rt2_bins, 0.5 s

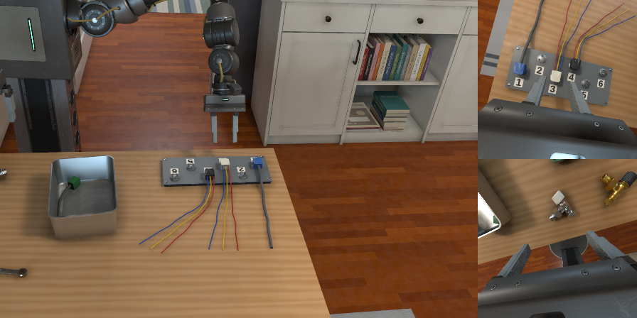R 455 38 182, 0 0 -100, 0 -100 0, 110. L 398 638 98, 50 4 -86, 8 -100 0, 44. Camera 1601 542 913, -80 9 -59, 6 100 8

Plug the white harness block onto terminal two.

0 128 128 128 128 128 128 0 135 129 111 128 128 128 153
